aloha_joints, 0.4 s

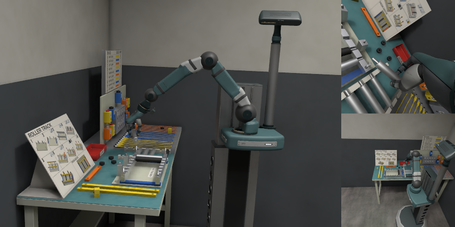R joints 98 32 97 20 -16, -13 -592 136, -15 12 -98, 9 -99 -13, 8, tips 15 31 124, 16 63 125, 7 45 62. Torso joints 645. Base. Camera 1882 -541 628, -98 7 -19, 7 100 4
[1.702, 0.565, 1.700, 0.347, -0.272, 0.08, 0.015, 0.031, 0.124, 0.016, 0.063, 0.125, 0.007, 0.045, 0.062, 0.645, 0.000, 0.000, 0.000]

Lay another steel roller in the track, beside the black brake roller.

[1.611, 0.565, 1.668, 0.493, -0.469, 0.00, 0.017, 0.047, 0.119, 0.018, 0.048, 0.120, 0.007, 0.045, 0.062, 0.645, 0.000, 0.000, 0.000]
